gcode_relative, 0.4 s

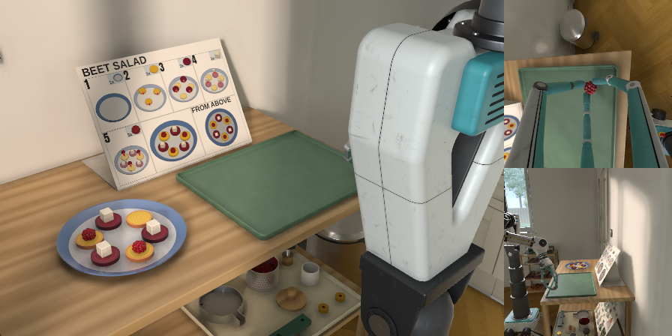R 466 -492 55, 32 -21 -92, -77 51 -38, 21, tips 0 -13 197, 17 6 198, -18 7 198. Base. Camera -251 497 686, 65 -58 -49, -65 -76 2

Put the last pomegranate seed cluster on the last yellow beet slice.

G91 G1 X13.6 Y41.5 Z26.1 A0.1 B0.0 C2.1 S6.1
